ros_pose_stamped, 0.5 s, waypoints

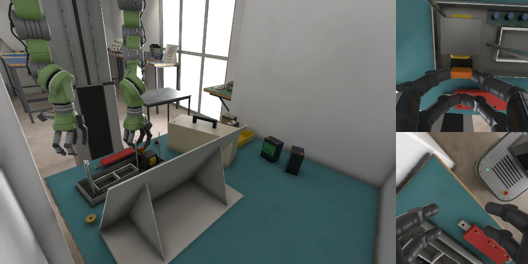R 331 -218 91, -1 0 -100, -75 66 0, 60, tips 18 -37 138, 18 38 138, -18 38 139, -18 -38 139. L 425 -13 64, 0 0 -100, 8 -100 0, 22, tips 18 18 145, 18 -20 146, -18 -5 141, -18 5 141. Base. Camera 1060 -357 494, -59 67 -45, 72 69 7
right_pose: {position: {x: 0.3306, y: -0.2183, z: 0.0913}, orientation: {x: 0.412, y: -0.911, z: 0.000, w: 0.003}}
right_gripper: {position: 0.0597}
right_thumb: {thumb_x: 0.0182, thumb_y: -0.0375, thumb_z: 0.1382}
right_index: {index_x: 0.0184, index_y: 0.0383, index_z: 0.1384}
right_middle: {middle_x: -0.0184, middle_y: 0.0379, middle_z: 0.1386}
right_ring: {ring_x: -0.0184, ring_y: -0.0381, ring_z: 0.1387}
left_pose: {position: {x: 0.4248, y: -0.0125, z: 0.0644}, orientation: {x: -0.999, y: -0.038, z: 0.002, w: 0.002}}
left_gripper: {position: 0.0216}
left_thumb: {thumb_x: 0.0177, thumb_y: 0.0175, thumb_z: 0.1453}
left_index: {index_x: 0.0184, index_y: -0.0201, index_z: 0.1455}
left_middle: {middle_x: -0.0184, middle_y: -0.0046, middle_z: 0.1406}
left_ring: {ring_x: -0.0184, ring_y: 0.0046, ring_z: 0.1408}
base: {forward: 0.0000, left: 0.0000, turn_left: 0.000}

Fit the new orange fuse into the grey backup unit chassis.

right_pose: {position: {x: 0.3299, y: -0.2181, z: 0.0916}, orientation: {x: 0.412, y: -0.911, z: 0.000, w: 0.003}}
right_gripper: {position: 0.0594}
right_thumb: {thumb_x: 0.0182, thumb_y: -0.0368, thumb_z: 0.1380}
right_index: {index_x: 0.0184, index_y: 0.0377, index_z: 0.1384}
right_middle: {middle_x: -0.0184, middle_y: 0.0378, middle_z: 0.1387}
right_ring: {ring_x: -0.0184, ring_y: -0.0377, ring_z: 0.1388}
left_pose: {position: {x: 0.4239, y: -0.0123, z: 0.0493}, orientation: {x: -0.999, y: -0.038, z: 0.000, w: 0.001}}
left_gripper: {position: 0.0070}
left_thumb: {thumb_x: 0.0189, thumb_y: -0.0180, thumb_z: 0.1236}
left_index: {index_x: 0.0194, index_y: 0.0298, index_z: 0.1116}
left_middle: {middle_x: -0.0184, middle_y: 0.0280, middle_z: 0.1168}
left_ring: {ring_x: -0.0184, ring_y: -0.0286, ring_z: 0.1162}
base: {forward: 0.0001, left: 0.0000, turn_left: 0.000}
